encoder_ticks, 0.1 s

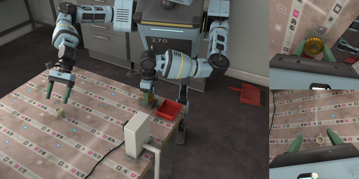R joints -31 125 56 92 -114 45 58, 698 -397 859, 68 -8 -72, -13 -99 -1, 82. L joints 112 7 -75 87 -104 102 165, 509 -25 788, 0 0 -100, -100 3 0, 57. Torso joints 276. Base. Camera 1436 194 1575, -76 -23 -61, -27 96 -3
1690,3466,2689,3099,751,2564,2711,82,3318,2127,1190,3037,862,3206,3929,57,276,0,0,2048

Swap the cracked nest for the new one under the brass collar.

1690,3466,2688,3098,751,2564,2711,58,3348,2127,1204,3041,888,3226,3944,45,276,0,0,2048
